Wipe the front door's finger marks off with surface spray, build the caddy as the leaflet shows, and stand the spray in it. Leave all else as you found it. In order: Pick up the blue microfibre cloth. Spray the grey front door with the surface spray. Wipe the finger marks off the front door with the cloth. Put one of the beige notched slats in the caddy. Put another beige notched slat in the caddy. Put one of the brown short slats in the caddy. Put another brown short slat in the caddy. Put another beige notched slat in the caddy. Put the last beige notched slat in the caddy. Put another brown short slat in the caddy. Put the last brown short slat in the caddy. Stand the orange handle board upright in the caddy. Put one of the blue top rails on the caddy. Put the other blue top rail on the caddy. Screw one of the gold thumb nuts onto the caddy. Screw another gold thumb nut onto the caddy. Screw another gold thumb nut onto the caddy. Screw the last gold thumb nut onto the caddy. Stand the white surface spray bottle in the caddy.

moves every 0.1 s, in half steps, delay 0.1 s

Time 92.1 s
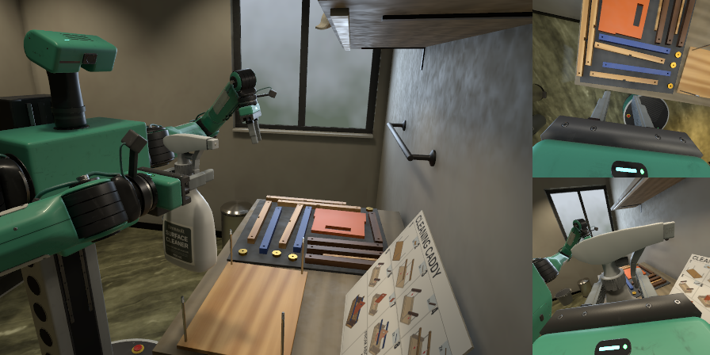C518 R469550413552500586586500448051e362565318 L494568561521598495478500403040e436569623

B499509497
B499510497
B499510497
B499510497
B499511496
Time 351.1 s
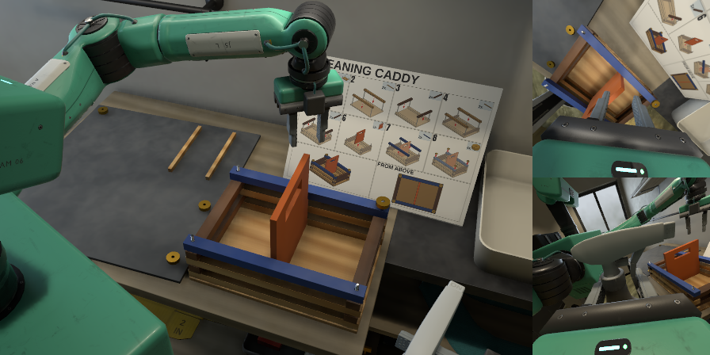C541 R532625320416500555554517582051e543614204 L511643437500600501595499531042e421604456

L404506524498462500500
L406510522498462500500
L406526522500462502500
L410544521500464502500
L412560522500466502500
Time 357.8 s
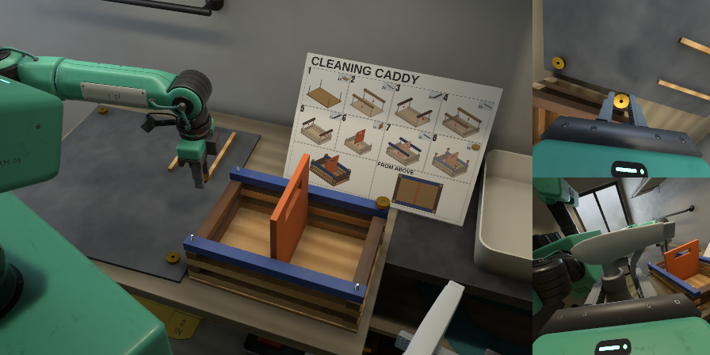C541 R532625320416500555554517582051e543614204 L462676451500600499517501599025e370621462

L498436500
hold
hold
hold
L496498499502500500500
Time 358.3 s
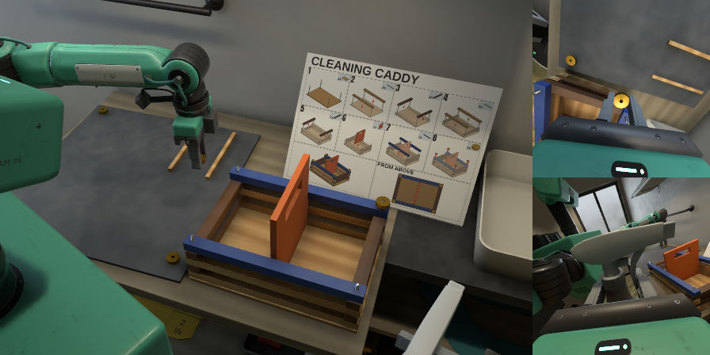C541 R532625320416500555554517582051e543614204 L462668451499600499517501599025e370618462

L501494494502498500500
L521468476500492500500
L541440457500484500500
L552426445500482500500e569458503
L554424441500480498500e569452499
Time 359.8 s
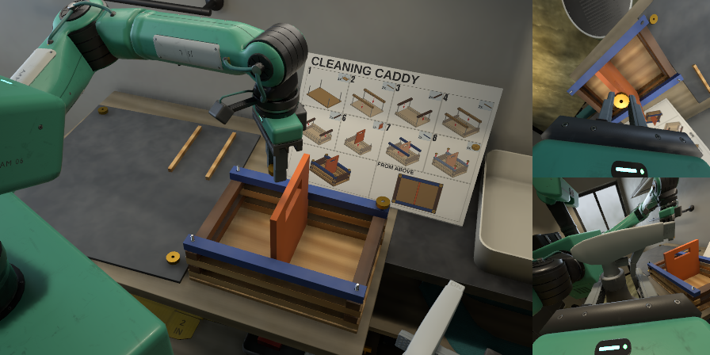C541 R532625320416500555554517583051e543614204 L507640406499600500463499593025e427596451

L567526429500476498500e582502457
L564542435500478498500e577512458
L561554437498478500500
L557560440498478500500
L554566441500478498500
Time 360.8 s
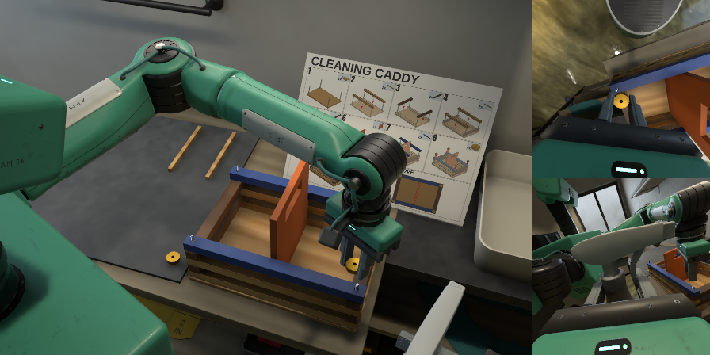C541 R532625320416500555554517582051e543614204 L535666378499600500433499575025e459606431

L504524491500466500500
L498510498500440500500
L498502500500428500500
L496500501500432500500
L496500501500456500500
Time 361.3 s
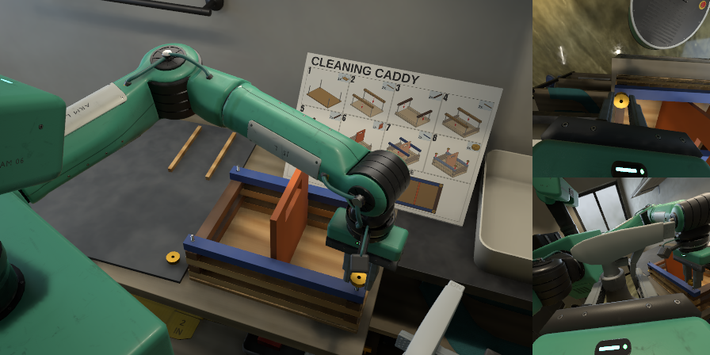C541 R532625320416500555554517582051e543614204 L536670377499600500406499534025e460606430

L496498499500482500500
hold
hold
hold
L502498502502500500500
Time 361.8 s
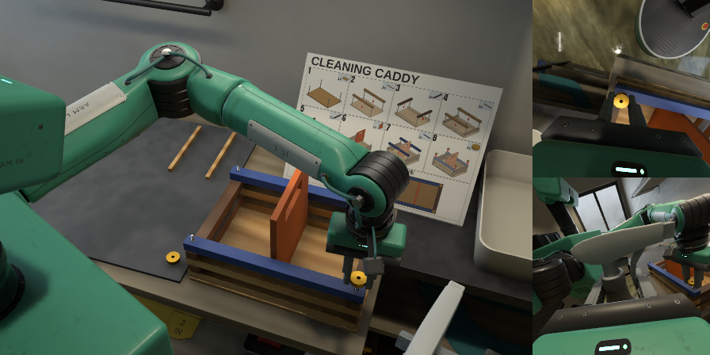C541 R532625320416500555554517582051e543614204 L536670377499600500404499526025e460606430

L503500505
L501502504
L498504502
L496504501
L496504499
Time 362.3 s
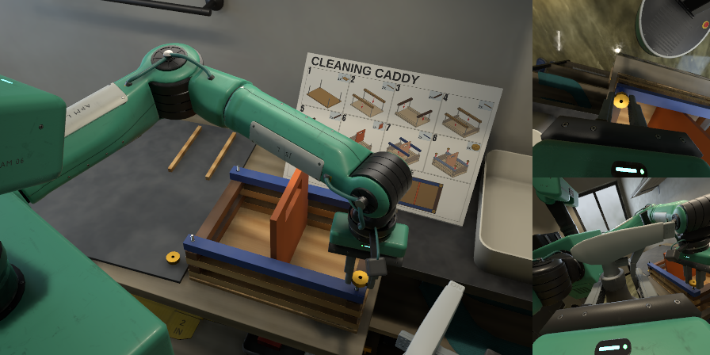C541 R532625320416500555554517582051e543614204 L537671378499600501404499526025e460606429

L498504500
L498504500
L498504500
L496504499
hold
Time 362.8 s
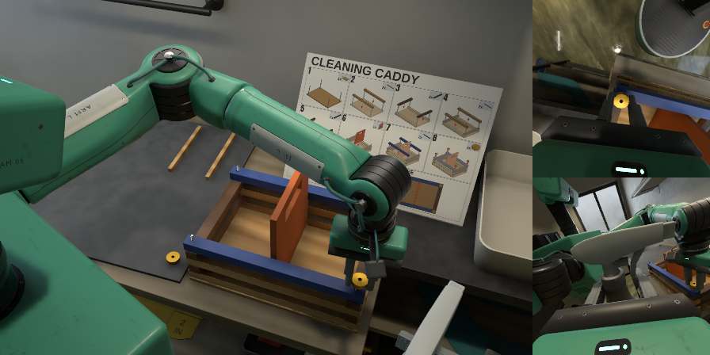C541 R532625320416500555554517582051e543614204 L537672378499600501404499526025e460607429

hold
hold
hold
hold
hold
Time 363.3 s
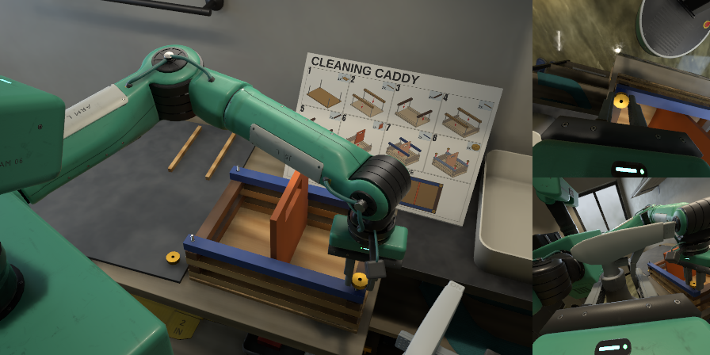C541 R532625320416500555554517582051e543614204 L537672378499600501404499526025e460607429

L498502500
hold
L496502497
L494502497
L494502499
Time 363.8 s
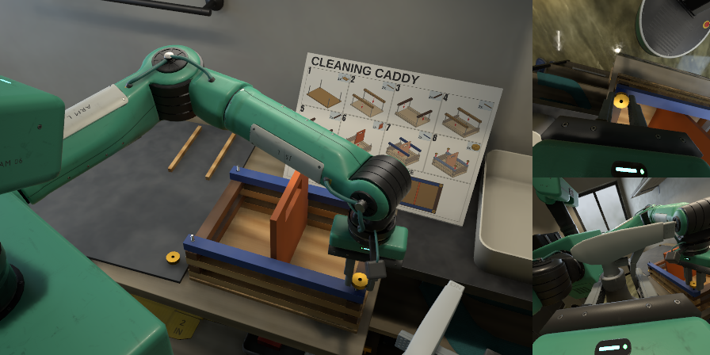C541 R532625320416500555554517582051e543614204 L537672378499600501404499526025e460607429

hold
L493502503
L495502503
L497502504
L498500502
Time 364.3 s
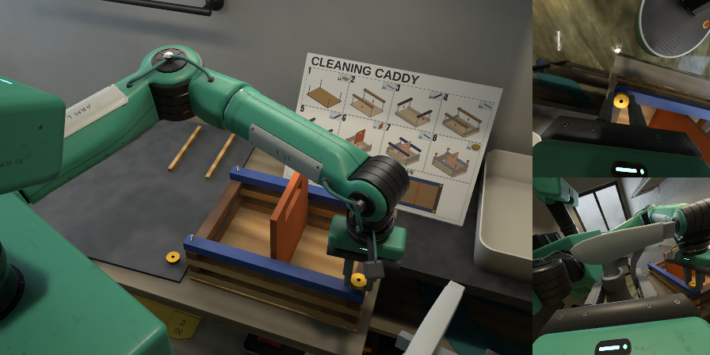C541 R532625320416500555554517582051e543614204 L536673378498600500404498526025e460607430

L498500502
L496502501
L496502501500500500500
hold
L498500500
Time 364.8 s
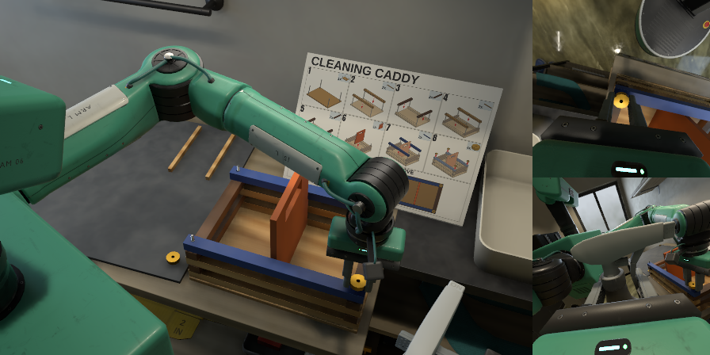C541 R532625320416500555554517582051e543614204 L536674378498600500404498526025e460608430

L498500500500500500500
L498502500
hold
L496500499500500500500
L496500499
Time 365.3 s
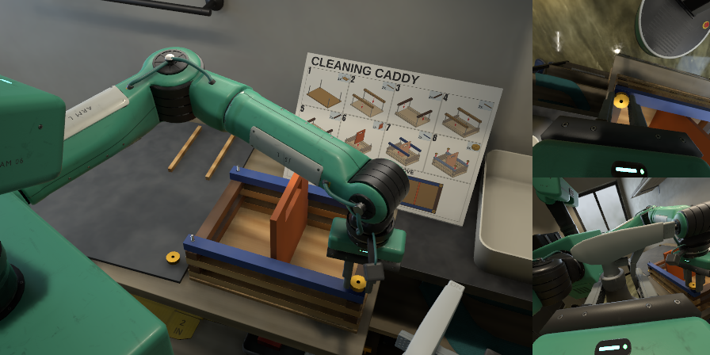C541 R532625320416500555554517582051e543614204 L536674378498600500404498526025e460608430

L496502499
L496502499
L496502499500500502500
L496504499500500502500
hold
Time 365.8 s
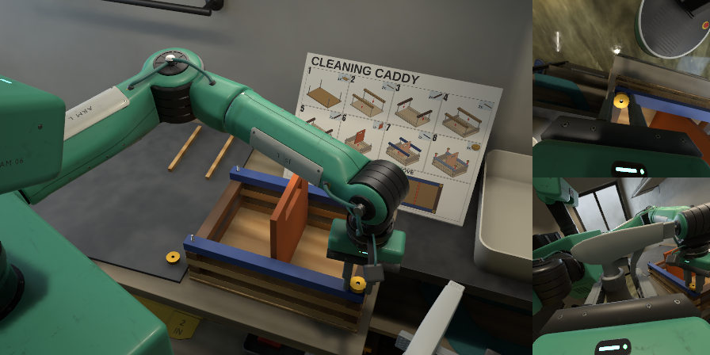C541 R532625320416500555554517582051e543614204 L536675378498600500404498526025e460609430

L496506499
hold
L496504499500500500500
hold
L496502499
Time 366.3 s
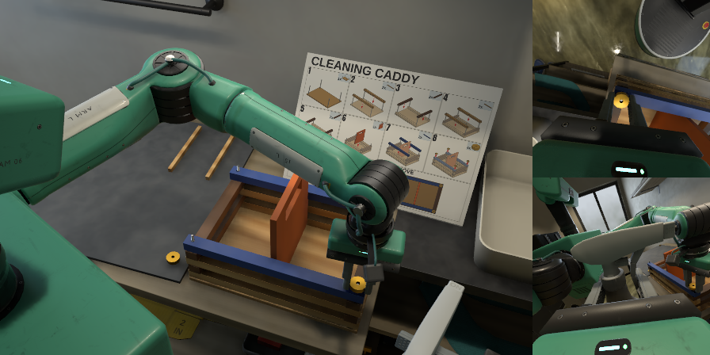C541 R532625320416500555554517582051e543614204 L536675378498600500404498526025e460609430

L498498500
hold
hold
hold
hold
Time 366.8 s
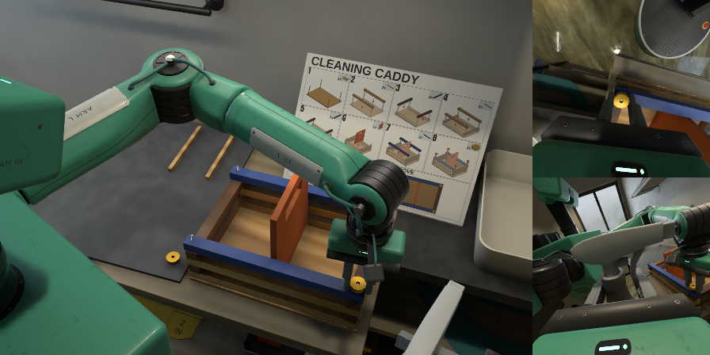C541 R532625320416500555554517582051e543614204 L536675378498600500404498526025e460609430

hold
hold
L498500500500504500500
L498500500500536500500
L498500500500572500500
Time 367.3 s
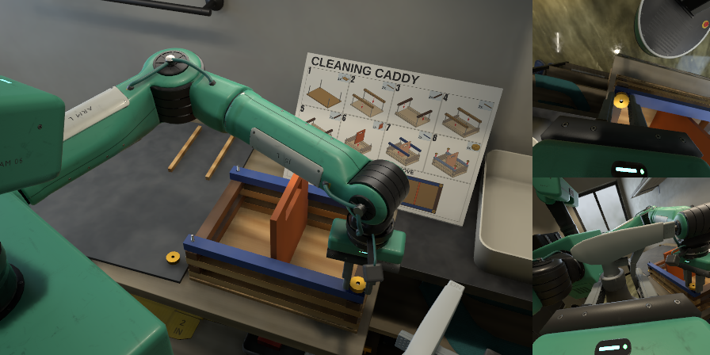C541 R532625320416500555554517582051e543614204 L536675378498600500407498536025e461609430

L498500500498590500500
L498502500498594500500
L498500502498596500500
L498500502498596500500
L498500502498594500500
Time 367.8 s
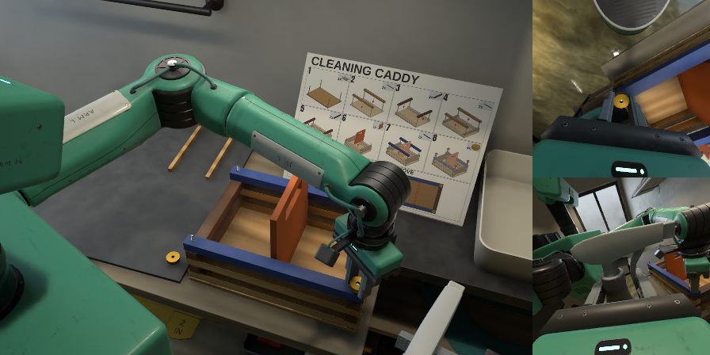C541 R532625320416500555554517582051e543614204 L536675378497600501466498594025e461611430

L498502502498596500500
L498500502498596500500
L498500502498596500500
L498500502496596499500
L498500502496596499500
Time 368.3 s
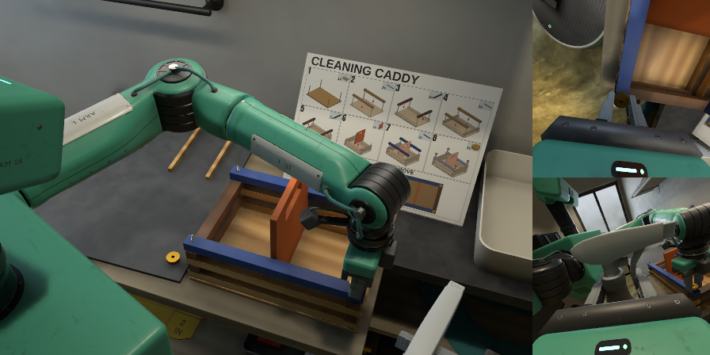C541 R532625320416500555554517582051e543614204 L536675378498600502552499586025e461614430

L497502504498594500500
L497502504498596500500
L497500504498596500500
L499500504498596500500
L499500504500594500500
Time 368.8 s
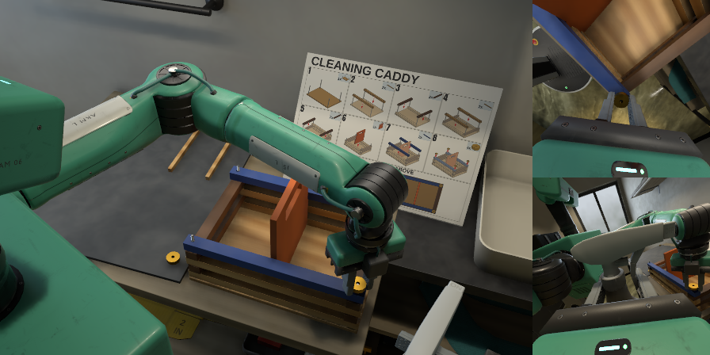C541 R532625320416500555554517582051e543614204 L536675378499600502599500516025e461615431

L499500504500596500500
L499500504498594500500
L499500504498596500500
L499502504500594500500
L500500502500594498500
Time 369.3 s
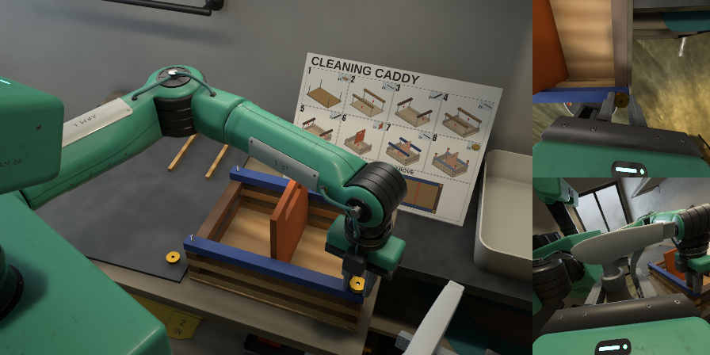C541 R532625320416500555554517582051e543614204 L536675378499600501575501434025e460617431

L500500502498596498500
L500500502498594500500
L500500502498594500500
L500500502498594498500
L500500502498594498500
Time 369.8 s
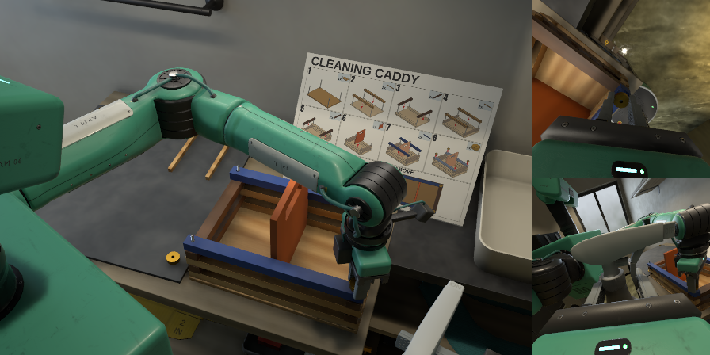C541 R532625320416500555554517582051e543614204 L536675378499600501497501400025e460618431

L500500502498580500500
L500500500498544500500
hold
L500500500498502500500
hold
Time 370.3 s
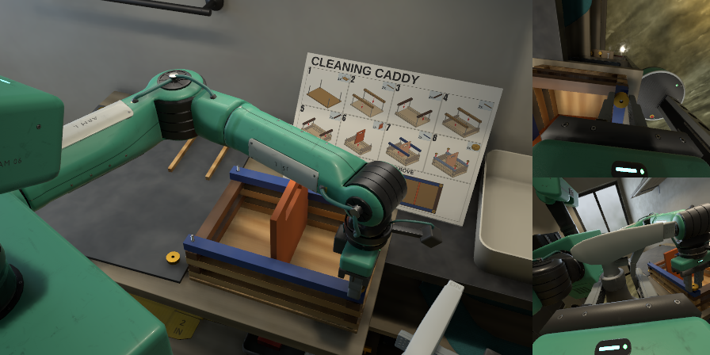C541 R532625320416500555554517582051e543614204 L536675378499600501460500408025e460619431

hold
L498498500500500500500
hold
hold
hold
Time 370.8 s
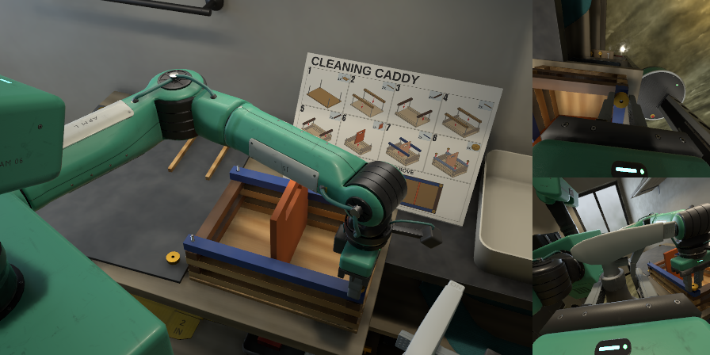C541 R532625320416500555554517582051e543614204 L536675378499600501460500409025e460619431

L496498499500500500500
hold
hold
hold
L498498500500500500512
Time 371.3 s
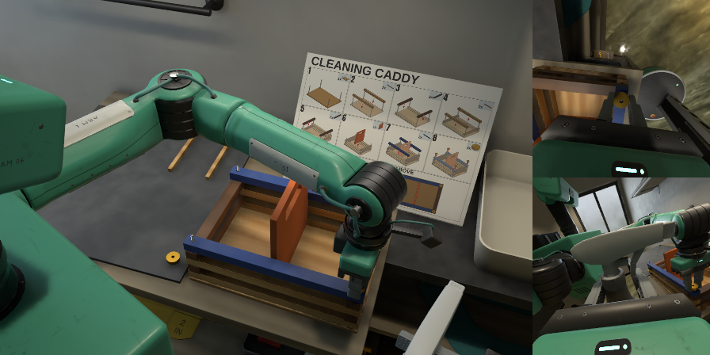C541 R532625320416500555554517582051e543614204 L536675378499600501459500409025e460618431

hold
hold
L496498499
L496498499500494500500
L498498500498456500500
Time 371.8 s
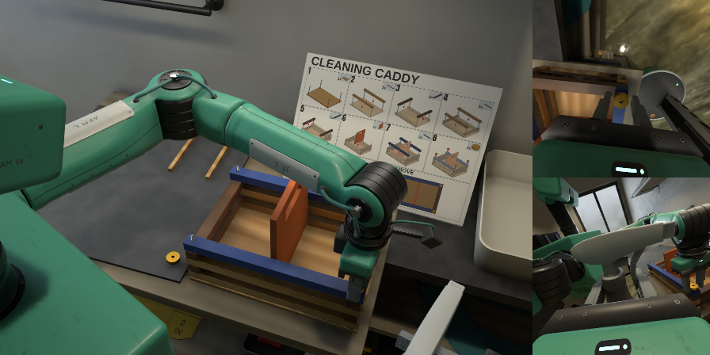C541 R532625320416500555554517582051e543614204 L536675378499600501461500408037e460618431

L500498502498414498500
L500496502500394498500
L498494502502388500500
L498494500500390500500
L498496500500390500500
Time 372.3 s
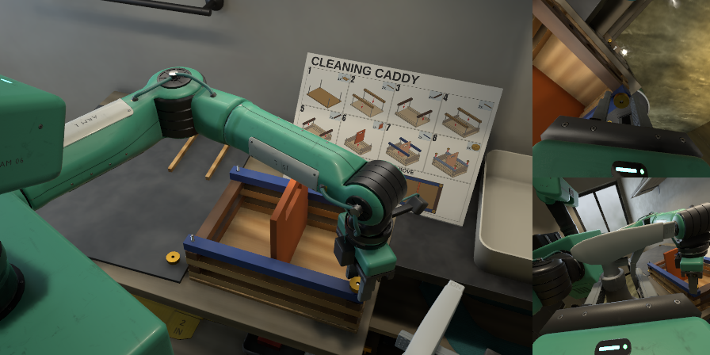C541 R532625320416500555554517582051e543614204 L536675378500600501549501413037e460617431

L496496501500388500500
L496498501502386500500
L496498499502386500500
L496498499500388500500
L498498500500388500500
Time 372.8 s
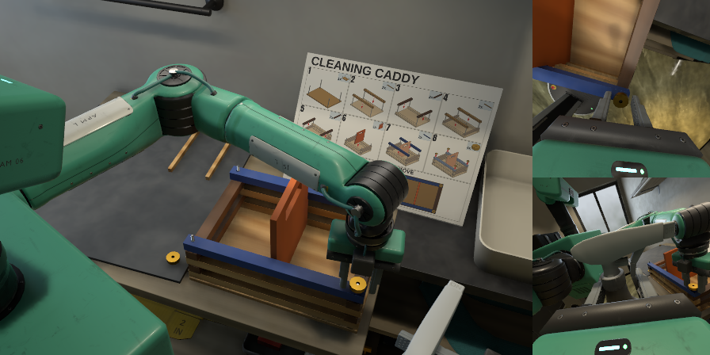C541 R532625320416500555554517582051e543614204 L536674378499600502600501497037e460616431

L498498502500390500500
L496498499502388500500
L496498499502388500500
L496498499502388500500
L496498499500390500500
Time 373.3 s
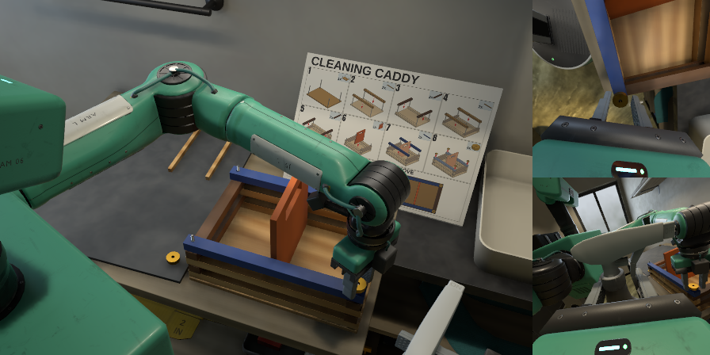C541 R532625320416500555554517582051e543614204 L536675378498600502554500584037e461614430

L496498499500388500500
L498498500502388500500
L498498500502388500500
L496498497502388498500
L496498499502388500500
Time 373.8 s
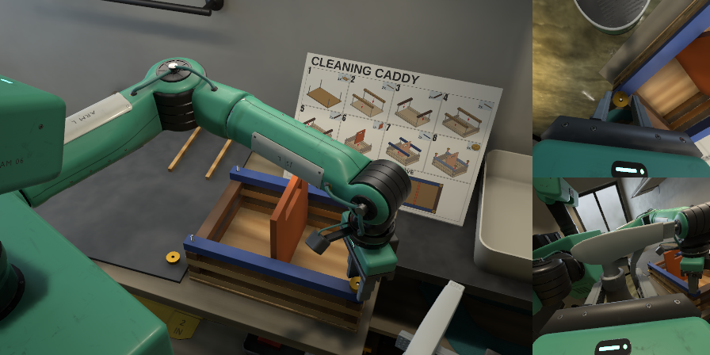C541 R532625320416500555554517582051e543614204 L536675378498600501456498590037e461612430

L496498499500388500500
L498498500500388500500
L498498500502388500500
L498498500502388500500
L496498499502390500500
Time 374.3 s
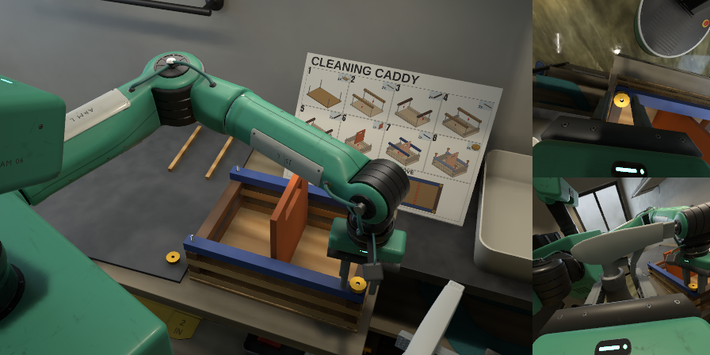C541 R532625320416500555554517582051e543614204 L536675378498600500400498508037e460609430

L496496499500388500500
L498496500500392500500
L498498502500428500500
hold
L496498499500496500500
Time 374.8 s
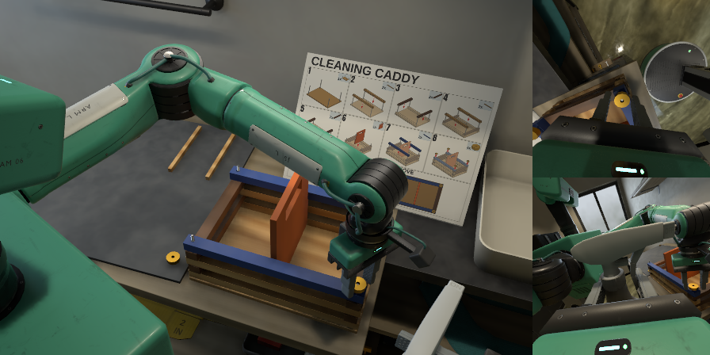C541 R532625320416500555554517582051e543614204 L536675378499600499420499440037e460607430

L496498499500500500463
hold
hold
hold
hold
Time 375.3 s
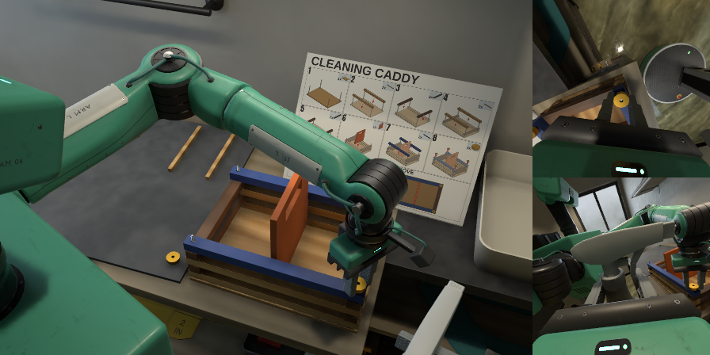C541 R532625320416500555554517582051e543614204 L536675378499600499420499440027e460607430

hold
L498498500500546500500
L498498500500592498500
L498498500498610498500
L498498500498612500500
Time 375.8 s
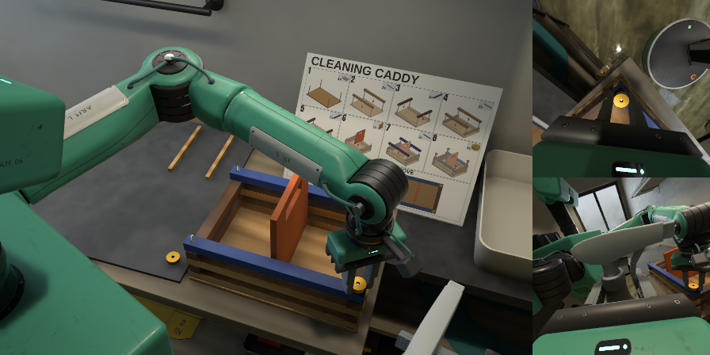C541 R532625320416500555554517582051e543614204 L536675378498600499401498488027e460609430

L498498502500612500500
L498498502498614498500
L498498502498612500500
L498498502500612500500
L498498502500612498500
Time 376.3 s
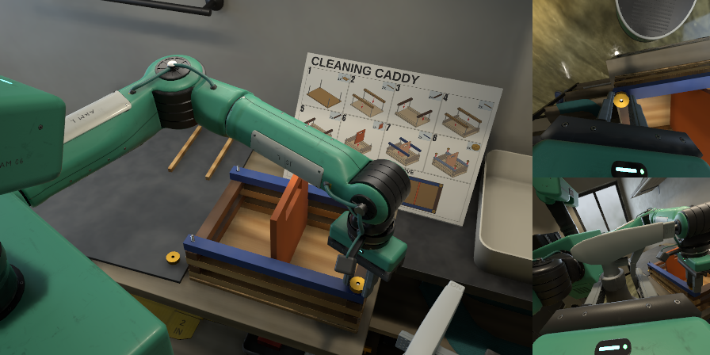C541 R532625320416500555554517582051e543614204 L536675378497600500439498579027e461612430

L498498502498612498500
L498498502498612500500
L498498502498612500500
L498498502498612498500
L498498502498612498500
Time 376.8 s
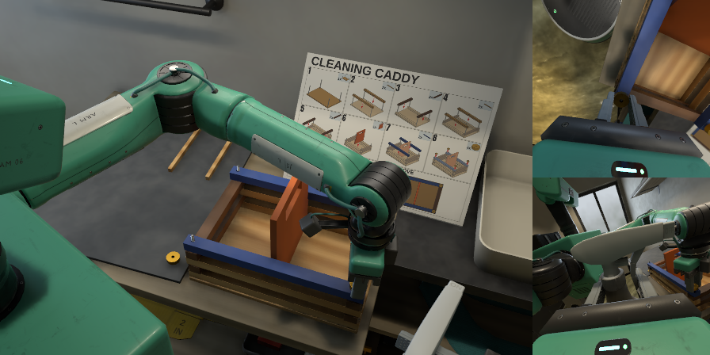C541 R532625320416500555554517582051e543614204 L536675378498600502536499593027e461614430

L498498502498612500500
L498498502498612500500
L498498502498612500500
L498498502498610500500
L498498502498612500500
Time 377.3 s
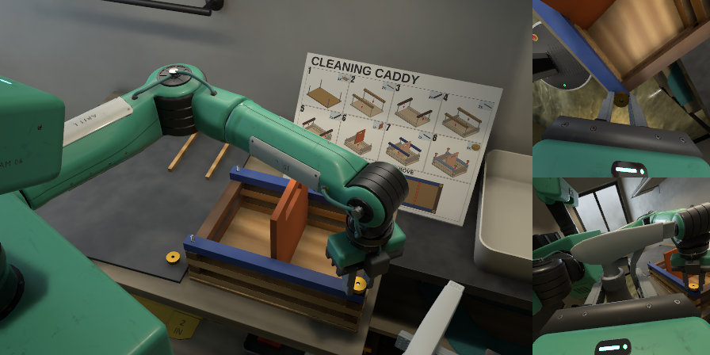C541 R532625320416500555554517582051e543614204 L536675378499600502599500517027e461616431

L500498502500612500500
L500498502500610500500
L500498502500610500500
L500498502500612500500
L500498502498612500500
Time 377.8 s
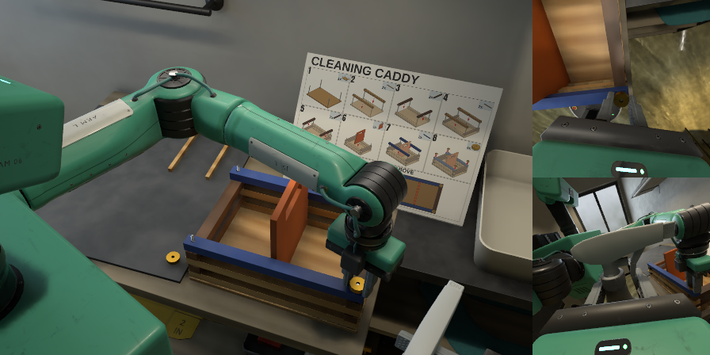C541 R532625320416500555554517582051e543614204 L536675378500600501565501424027e460618431

L500498502498610500500
L500498502498610498500
L500498502498610498500
L500498502498604498510
L500498502498566498500
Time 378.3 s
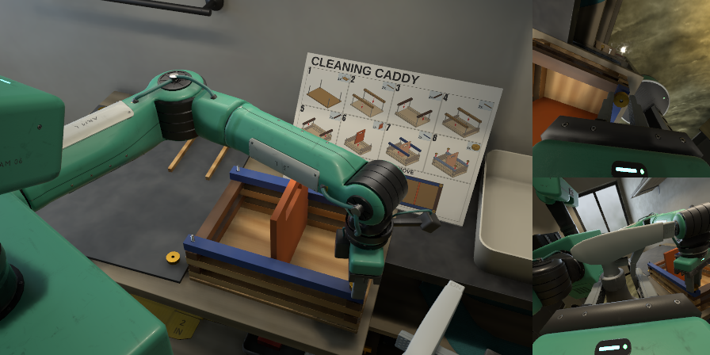C541 R532625320416500555554517582051e543614204 L536675378499600500471500404030e460619431

L498498502500526498500
L496498499
L496496499500492500500
L496496499500454500500
L498498500500412500500
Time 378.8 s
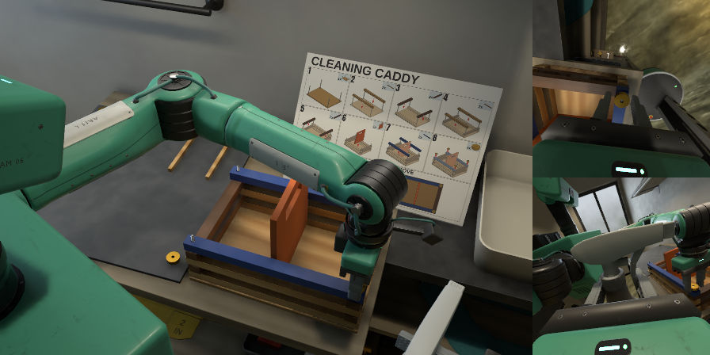C541 R532625320416500555554517582051e543614204 L536675378499600500473500404037e460619431

L498498500500392500500
L496498499500388500500
L496498499502388500500
L498498500502388500500
L498498500500388500500
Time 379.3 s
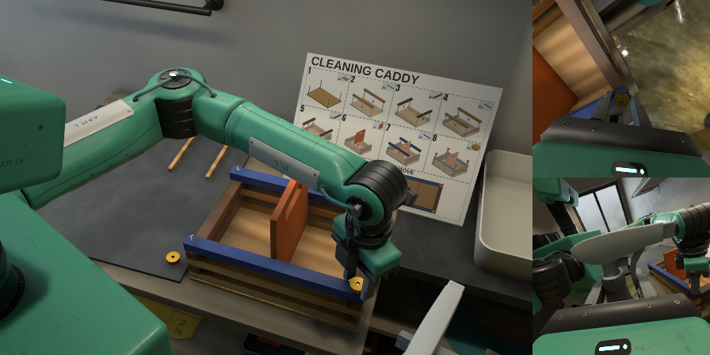C541 R532625320416500555554517582051e543614204 L536675378499600501568501426037e460618431

L496498499500390500500
L496498501502388500500
L498496500502388500500
L498496500502388498500
L496498499500388498500
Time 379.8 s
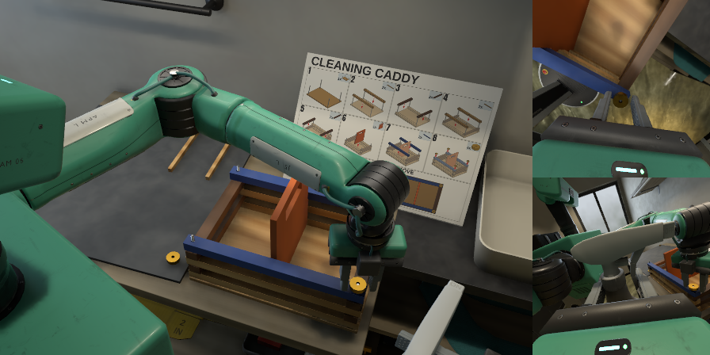C541 R532625320416500555554517582051e543614204 L536675378499600502598501519037e461616430

L496498499500388500500
L496498501500386500500
L496498499502388500500
L496498499502388500500
L498498500502390500500
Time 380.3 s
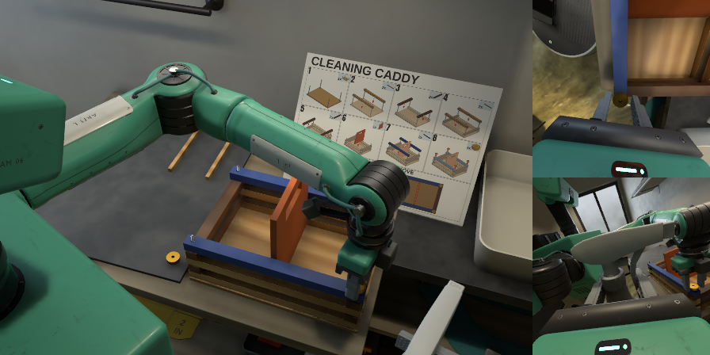C541 R532625320416500555554517582051e543614204 L536675378498600501534499594037e461615430

L498498500500388500500
L496498499500388500500
L496498499502388500500
L496498499502390500500
L498498500502388500500
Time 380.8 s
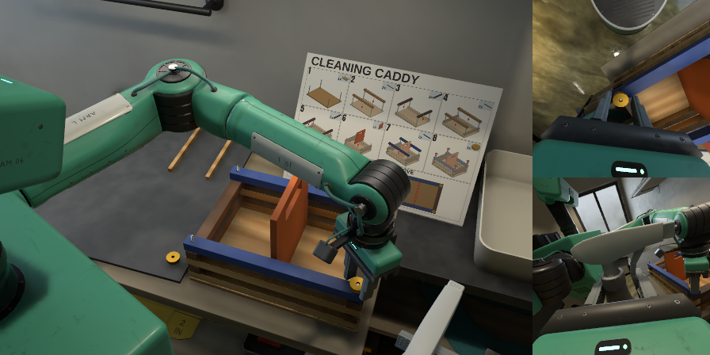C541 R532625320416500555554517582051e543614204 L536675378497600500437498578037e461613430

L496498499502388500500
L496498499500388500500
L496498499500388500500
L498498500502390500500
L498498500502390500500e501478494
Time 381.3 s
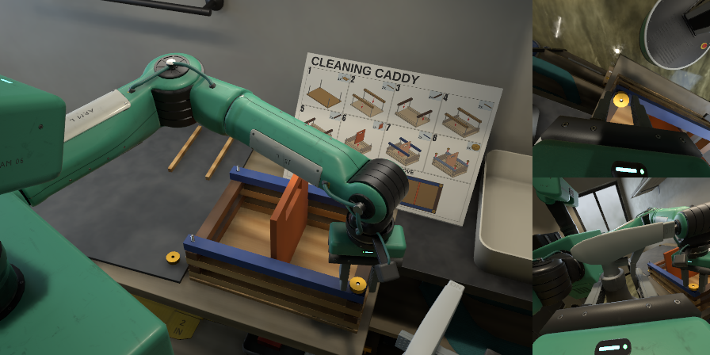C541 R532625320416500555554517582051e543614204 L536675378498600499401498486037e460610430

L498498500502396500500
L498496500500434500500
L498496500500474500500
hold
L496498499500500500464
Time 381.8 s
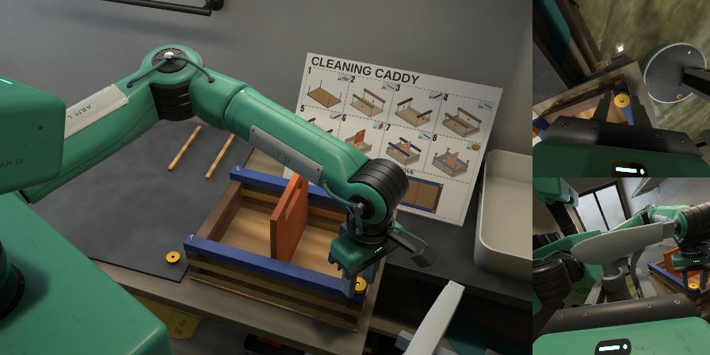C541 R532625320416500555554517582051e543614204 L536675378499600500420499440037e460607430

hold
hold
hold
hold
hold
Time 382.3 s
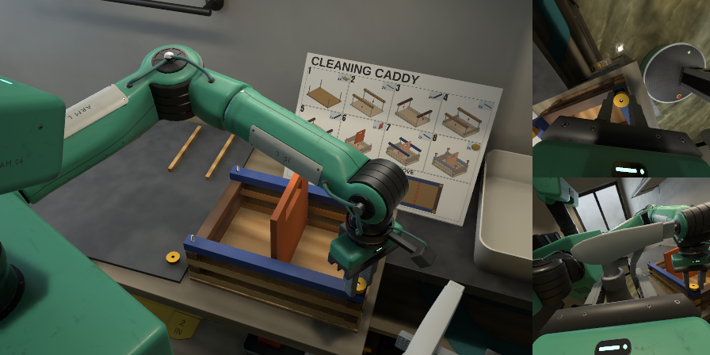C541 R532625320416500555554517582051e543614204 L536675378499600500420499440027e460607430

L498498500500548498500
L498498500500594498500
L498498500500610498500
L498498500498612498500
L498498502498612498500
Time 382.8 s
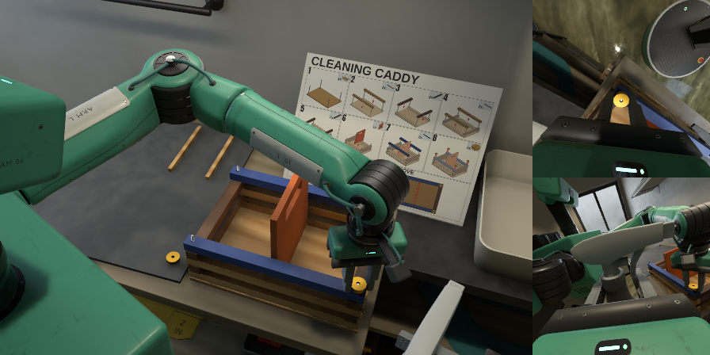C541 R532625320416500555554517582051e543614204 L536675378498600500401498510027e460610430

L498498502498610498500
L498498502498612498500
L498498502498612498500
L498498502498612498500
L498498502498612500500
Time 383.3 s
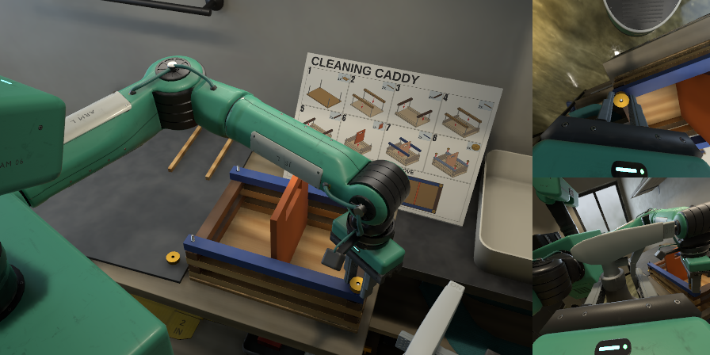C541 R532625320416500555554517582051e543614204 L536675378498600501457498590027e461613430

L498498502498612500500
L498498502498612500500
L498498502498612498500
L498498502498614500500
L498498502498612500500
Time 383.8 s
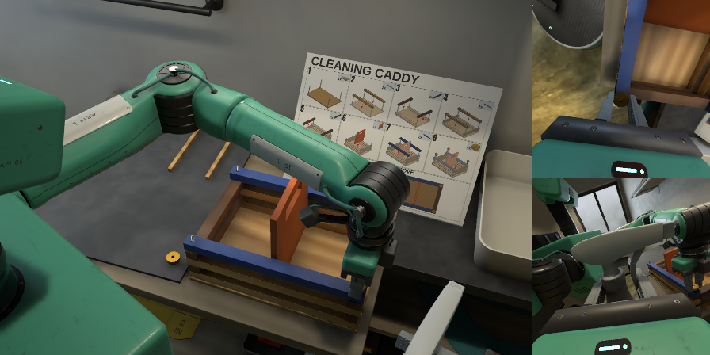C541 R532625320416500555554517582051e543614204 L536675378498600502556499583027e461615430

L498498502498610500500
L498498502498610500500
L498498502498610500500
L498498502498612502500
L498498502498610502500
